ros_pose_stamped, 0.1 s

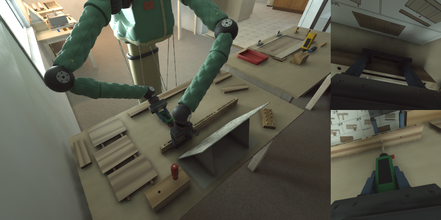R 550 -240 30, 90 1 -44, 2 -100 1, 42. L 740 -274 35, -2 0 -100, 2 -100 0, 86. Base. Camera 1155 -610 782, -62 38 -69, 57 82 -7
right_pose: {position: {x: 0.5497, y: -0.2398, z: 0.0298}, orientation: {x: -0.848, y: -0.010, z: -0.530, w: 0.002}}
right_gripper: {position: 0.0418}
left_pose: {position: {x: 0.7397, y: -0.2740, z: 0.0353}, orientation: {x: -1.000, y: -0.009, z: 0.010, w: 0.001}}
left_gripper: {position: 0.0856}
base: {forward: 0.0000, left: 0.0000, turn_left: 0.000}

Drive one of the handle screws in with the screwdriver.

right_pose: {position: {x: 0.5535, y: -0.2395, z: 0.0300}, orientation: {x: -0.848, y: -0.011, z: -0.530, w: 0.008}}
right_gripper: {position: 0.0317}
left_pose: {position: {x: 0.7350, y: -0.2757, z: 0.0360}, orientation: {x: -1.000, y: -0.013, z: 0.017, w: 0.000}}
left_gripper: {position: 0.0755}
